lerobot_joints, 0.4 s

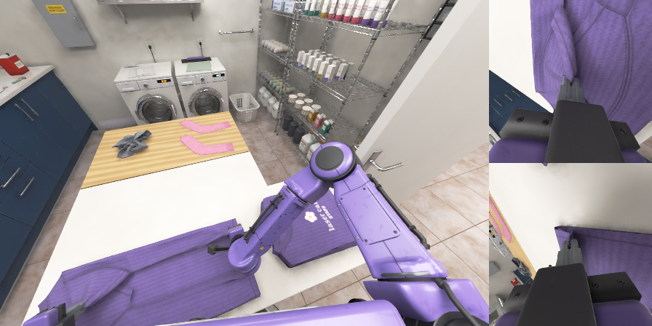R joints 99 3 45 122 8 83 18, 379 11 861, 62 14 -77, -75 -17 -64, 3. L joints 64 146 57 142 -138 -20 -48, 188 476 883, 49 12 -86, -84 -20 -51, 4. Torso joints 811. Base. Camera 130 -7 1527, 68 -6 -73, -9 -100 0
{"right_j1.pos": 98.8, "right_j2.pos": 2.6, "right_j3.pos": 45.5, "right_j4.pos": 122.4, "right_j5.pos": 7.8, "right_j6.pos": 82.9, "right_j7.pos": 17.8, "right_grip.pos": 4, "left_j1.pos": 64.2, "left_j2.pos": 146.1, "left_j3.pos": 57.2, "left_j4.pos": 142.1, "left_j5.pos": -138.3, "left_j6.pos": -19.5, "left_j7.pos": -48.0, "left_grip.pos": 4, "t1.pos": 810.7, "forward.pos": 0.0, "left.pos": 0.0, "turn_left.pos": 0.0}

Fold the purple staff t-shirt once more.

{"right_j1.pos": 98.7, "right_j2.pos": 2.3, "right_j3.pos": 45.6, "right_j4.pos": 123.6, "right_j5.pos": 8.4, "right_j6.pos": 83.7, "right_j7.pos": 17.9, "right_grip.pos": 0, "left_j1.pos": 56.1, "left_j2.pos": 143.0, "left_j3.pos": 62.6, "left_j4.pos": 142.7, "left_j5.pos": -131.5, "left_j6.pos": -21.8, "left_j7.pos": -47.3, "left_grip.pos": 6, "t1.pos": 810.7, "forward.pos": 0.0, "left.pos": 0.0, "turn_left.pos": 0.0}
